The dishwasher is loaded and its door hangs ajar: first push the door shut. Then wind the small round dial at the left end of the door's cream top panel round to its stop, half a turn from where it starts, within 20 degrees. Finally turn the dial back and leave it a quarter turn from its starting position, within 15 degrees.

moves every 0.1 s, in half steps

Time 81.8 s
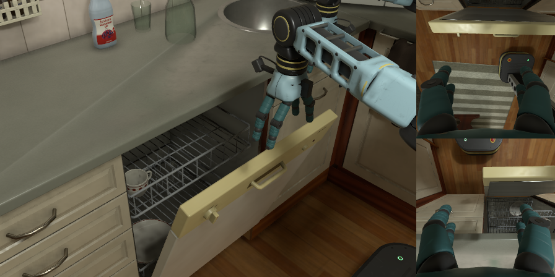C537 R579642536500600500428500431112t519434631i519566631m481566631r481434631e655602551 L541632437501600501571498570112t519566631i519434631m481434631r481566631e587587371

R506502498 L506502495
Le467508520
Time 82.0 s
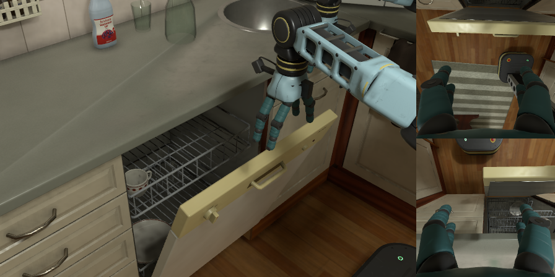C537 R579642535500600500428500431112t519434631i519566631m481566631r481434631e655602551 L541632437501600501571498570112t519566631i519434631m481434631r481566631e587587371

Le473494521
R506500498 L505500496t500499500i500501500m500501500r500499500e480480523
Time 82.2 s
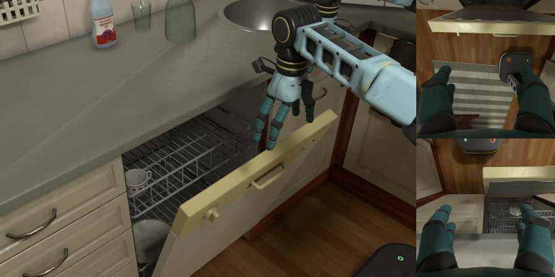C537 R579642535500600500428500431112t519434631i519566631m481566631r481434631e655602551 L541632437501600501571498570112t519566631i519434631m481434631r481566631e587586371

L505500496500480503500t500488500i500512500m500512500r500488500e481476525
L505498496498448504500
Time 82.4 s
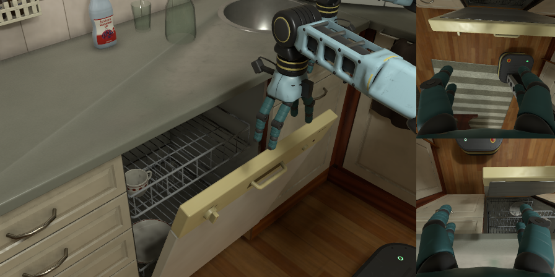C537 R579642535500600500428500431112t519434631i519566631m481566631r481434631e655602551 L541632437501600501568499574104t519559632i519440632m481440632r481560632e589583372

L506500498497412502500t500489500i500511500m500511500r500489500
R506502498 L505500496498382501500t500489500i500511500m500511500r500489500
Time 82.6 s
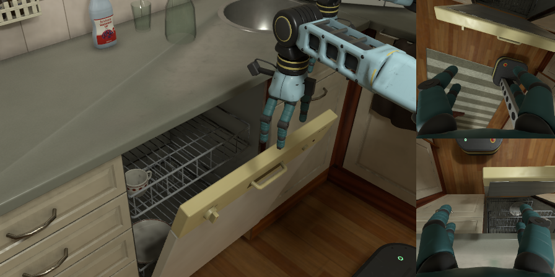C537 R579642535500600500428500431112t519434631i519566631m481566631r481434631e655602551 L541632437500600500548500588091t519553631i519446631m481446631r481554631e590581372

L503500498498362501500t500489500i500511500m500511500r500489500e486462534
L505500496498352501500t500489500i500511500m500511500r500489500
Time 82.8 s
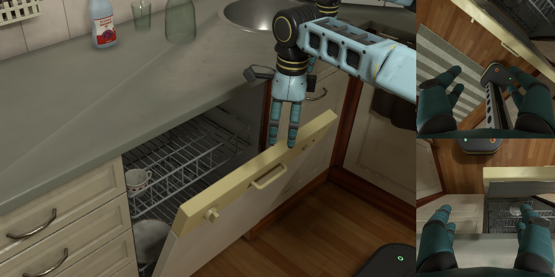C537 R579642535500600500428500431112t519434631i519566631m481566631r481434631e655602551 L540632437500600500511500599077t519545631i519453631m481453632r481547631e591578373

L506500498498348501500t500489500i500511500m500511500r500489500
L506500498501348502500t500489500i500511500m500511500r500489500
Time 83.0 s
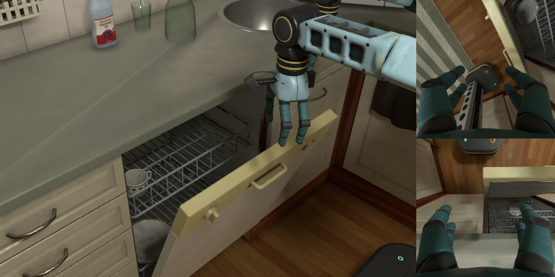C537 R579642535500600500428500431112t519434631i519566631m481566631r481434631e655602551 L541632437500600500481500598067t519541631i519457631m481457631r481543631e592574375

L504500499501348502500t500490500i500511500m500511500r500489500
L503500498501348502500t500495500i500504500m500504500r500496500e490458543
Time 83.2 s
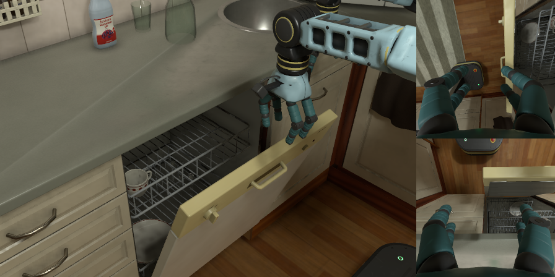C537 R579642535500600500428500431112t519434631i519566631m481566631r481434631e655602551 L541632437500600500435500576052t519533631i519465632m481465632r481535632e595571377

L500512493505368504500t500497500i500505500m500505500r500495500e485478527
L495530486512400509500t500496499i500505499m500505499r500495499e492496509
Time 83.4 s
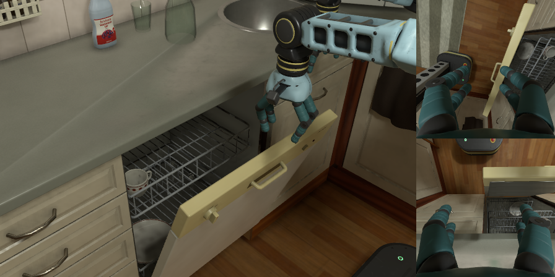C537 R579642535500600500428500431112t519434631i519566631m481566631r481434631e655602551 L540633437499600502412498547049t519531631i519466632m481466632r481534632e596568378

L490550477518428514500t500489498i500516497m500516497r500484497e496506495
L487560473523446517500t500496499i500506499m500506499r500494499e502508493
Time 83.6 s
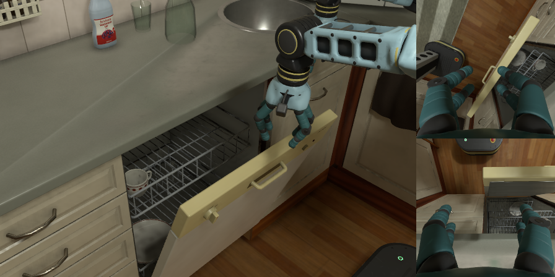C537 R579642535500600500428500431112t519434631i519566631m481566631r481434631e655602551 L539637436494600506405493529035t519525630i519474630m481474630r481526630e598568377

L485568471526454518500t500503500i500498500m500498500r500502500
L483572471526456518500t500506501
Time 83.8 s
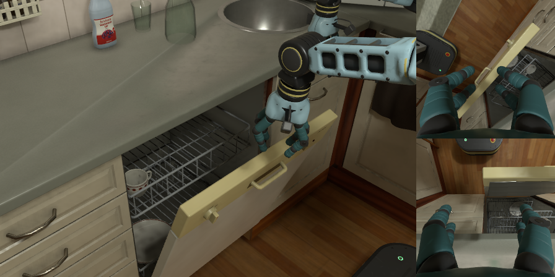C537 R579642535500600500428500431112t519434631i519566631m481566631r481434631e655602551 L537643434489599512402487516039t519528630i519473630m481473630r481527630e601569375

L483574471528458517500i500495501m500495501r500505501
L481578472528458517500
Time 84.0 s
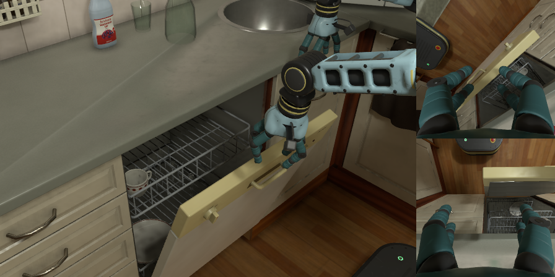C537 R579642535500600500428500431112t519434631i519566631m481566631r481434631e655602551 L535648432483597518402482504044t519530631i519470631m481470631r481530631e603569374

L480580470531460517500
L478580469532460516500
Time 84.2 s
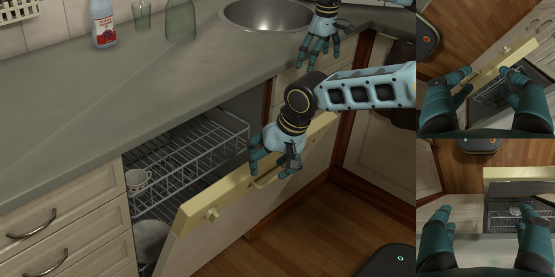C537 R579642535500600500428500431112t519434631i519566631m481566631r481434631e655602551 L533655430476594524403478491045t519530631i519469631m481469631r481531631e604570373

L477582470534460514500
L477582470534462514500
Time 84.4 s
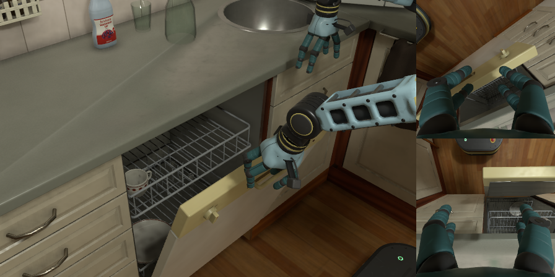C537 R579642535500600500428500431112t519434631i519566631m481566631r481434631e655602551 L531661428470591530405476478045t519530631i519469631m481469631r481531631e604571372

L475582471534462514500
L471580469534462514500
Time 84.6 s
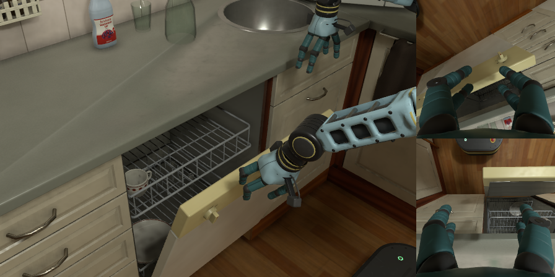C537 R579642535500600500428500431112t519434631i519566631m481566631r481434631e655602551 L528668427463586535409475466045t519530631i519469631m481469631r481531631e602572372

L470580470537464515500
L468580472538464514500
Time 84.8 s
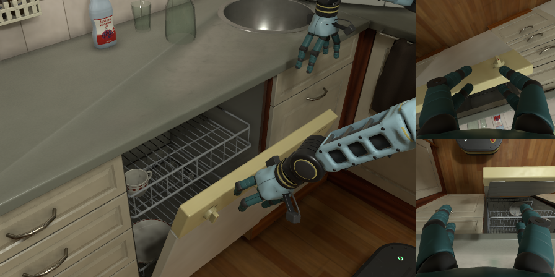C537 R579642535500600500428500431112t519434631i519566631m481566631r481434631e655602551 L525674425457581539414476455045t519530631i519469631m481469631r481531631e599574372

L466578476540466512500e415552514
L464576480540468512500e417564510
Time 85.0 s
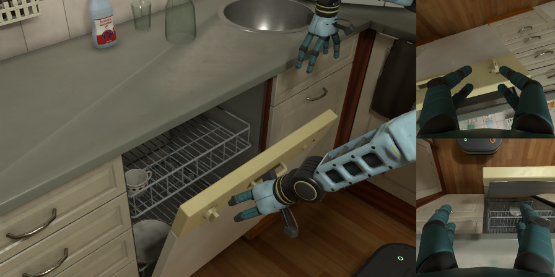C537 R579642535500600500428500431112t519434631i519566631m481566631r481434631e655602551 L522680425450575543420479444045t519530631i519469631m481469631r481531631e595578371

L463574488543470513500
L461570495543470513500
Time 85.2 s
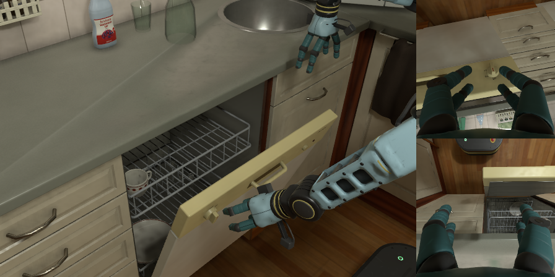C537 R579642535500600500428500431112t519434631i519566631m481566631r481434631e655602551 L519686424444568548425484436045t519530631i519469631m481469631r481531631e590583371

L457566503544472514500
L454558512542472516500
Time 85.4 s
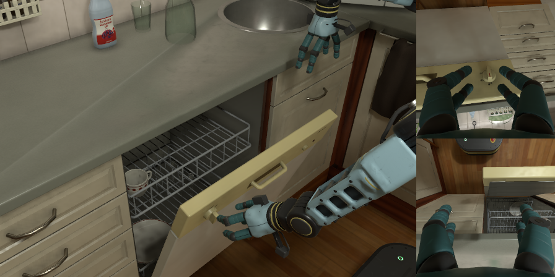C537 R579642535500600500428500431112t519434631i519566631m481566631r481434631e655602551 L516690425439560551431490429045t519530631i519469631m481469631r481531631e585590371

L453546524541474517500
L453532534536478518500
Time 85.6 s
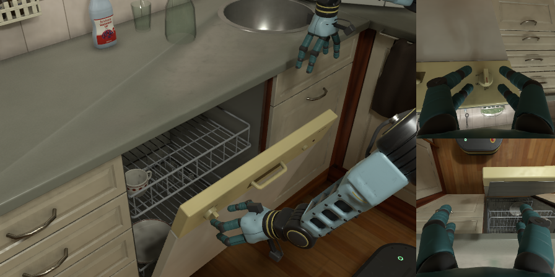C537 R579642535500600500428500431112t519434631i519566631m481566631r481434631e655602551 L511694427433551553436496423045t519530631i519469631m481469631r481531631e581596372

L452514542531484517500
L448494550522494516500
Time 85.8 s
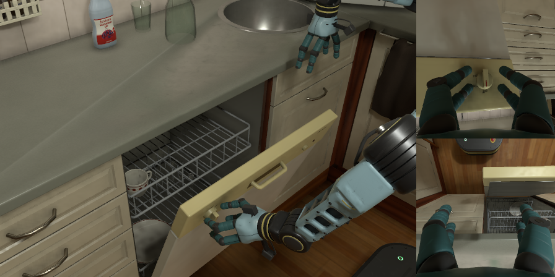C537 R579642535500600500428500431112t519434631i519566631m481566631r481434631e655602551 L508695430428544554439499420045t519530631i519469631m481470631r481531631e577602374

L437478563519502518500
L420464579517506522500
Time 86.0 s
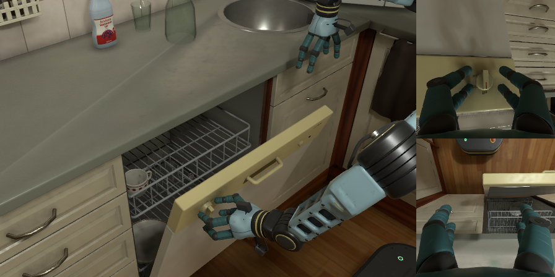C537 R579642535500600500428500431112t519434631i519566631m481566631r481434631e655602551 L503693434427538557438500421045t519530631i519469631m481470631r481531631e576605375

L406458595519508525500
L399458602519510525500
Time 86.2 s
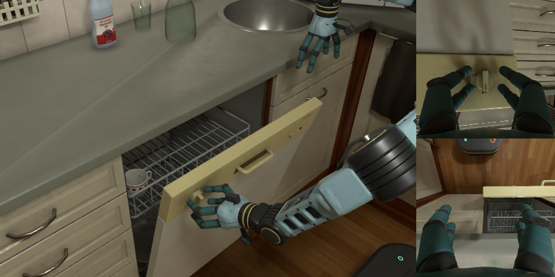C537 R579642535500600500428500431112t519434631i519566631m481566631r481434631e655602551 L496690442427530561436500423045t519530631i519469631m481470631r481531631e573609377

L397460606522510526500
L399466605521510524500
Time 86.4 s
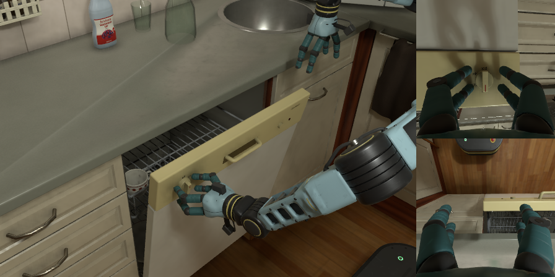C537 R579642535500600500428500431112t519434631i519566631m481566631r481434631e655602551 L487687450427521565433500425045t519530631i519469631m481470631r481531631e570614381

L405472600520510523500
L413478594519510521500m500498501
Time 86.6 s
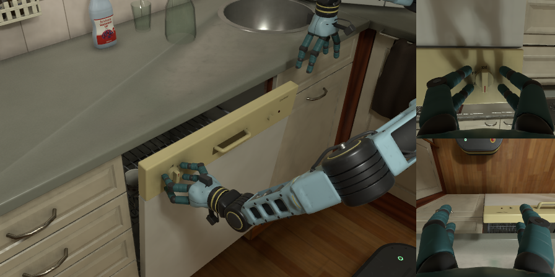C537 R579642535500600500428500431112t519434631i519566631m481566631r481434631e655602551 L480685458428513568431500428045t519530631i519469631m481470631r481531631e567621386

L426484582518508517500
L441490568515506513500
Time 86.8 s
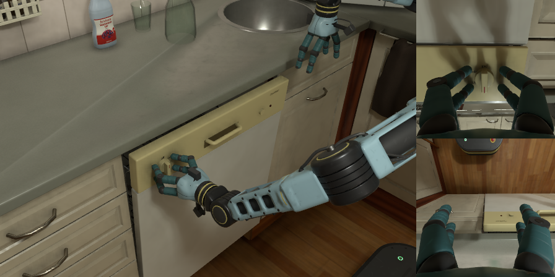C537 R579642535500600500428500431112t519434631i519566631m481566631r481434631e655602551 L473683464430506571429500430045t519530631i519469631m481470631r481531631e564627393

L457494553510504510500
L472496539506502508500m500498501
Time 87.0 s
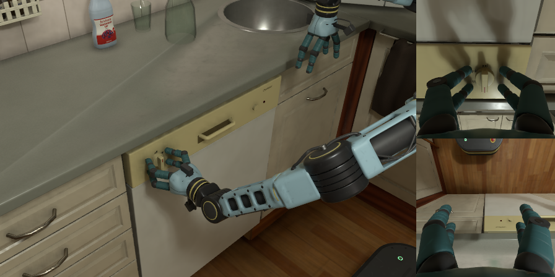C537 R579642535500600500428500431112t519434631i519566631m481566631r481434631e655602551 L470683468431502572428500431045t519530631i519469631m481469631r481531631e563631399

L485498524504500505500m500499500
Lm500501500
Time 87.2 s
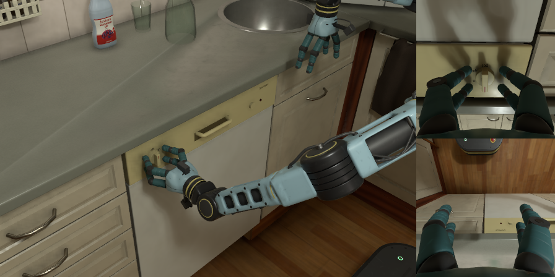C537 R579642535500600500428500431112t519434631i519566631m481566631r481434631e655602551 L468683471431500572428500431045t519530631i519469631m481468632r481531631e562633402

L504498505501500502500
hold
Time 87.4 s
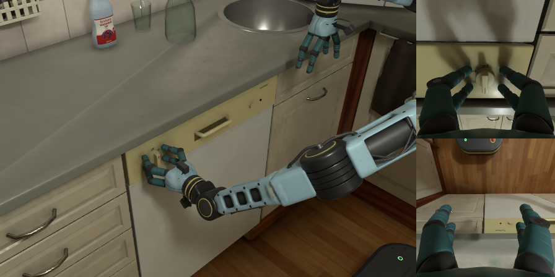C537 R579642535500600500428500431112t519434631i519566631m481566631r481434631e655602551 L467683471431500572428500431045t519530631i519469631m481469632r481531631e562634403

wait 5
L510498500
hold
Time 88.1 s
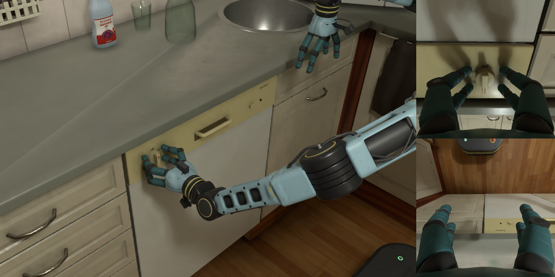C537 R579642535500600500428500431112t519434631i519566631m481566631r481434631e655602551 L467683471431500572428500431045t519530631i519469631m481469632r481531631e562634403

hold
L509498498
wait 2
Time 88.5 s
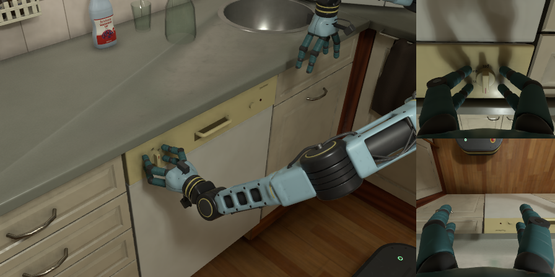C537 R579642535500600500428500431112t519434631i519566631m481566631r481434631e655602551 L468683471431500572428500431045t519530631i519469631m481469632r481531631e562634403

L512498493t500495500i500505500m500506499r500495500
L519498488
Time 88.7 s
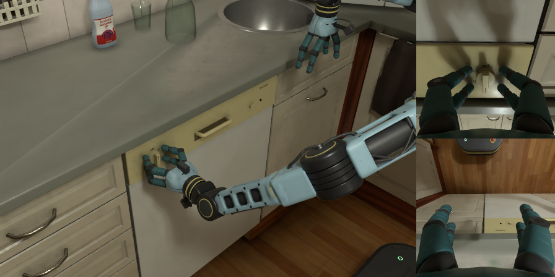C537 R579642535500600500428500431112t519434631i519566631m481566631r481434631e655602551 L468683471431500572428500431041t519528631i519471631m481472631r481529631e562634403

L522498486t500495500i500505500m500506500r500495500
L520498487t500495500i500505500m500505500r500495500
